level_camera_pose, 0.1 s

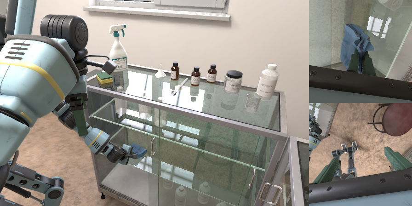R -184 305 456, 0 100 1, 28 1 -96, 110. L -137 976 1021, 39 64 66, -32 77 -55, 9. Camera 1453, 0 50 86, 100 0 0
R454576364500600501528501404110 L466744505539564566468577445009

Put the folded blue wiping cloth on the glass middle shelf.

L465745504539566564467575443005
